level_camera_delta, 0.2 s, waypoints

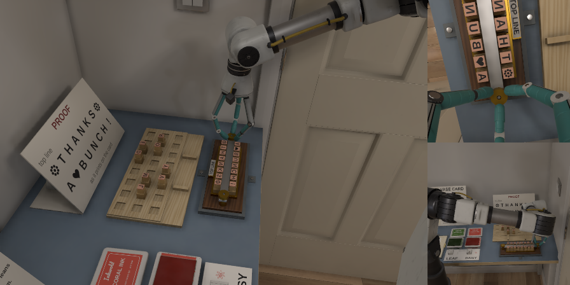R 82 634 799, 0 100 0, -70 0 72, 20, tips 0 -16 199, 15 7 199, -13 9 199. Base. Camera 691, 3 64 77, 100 -5 0

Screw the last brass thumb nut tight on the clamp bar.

R500500501500500500508t500497500i503502500m496502500 B500500500
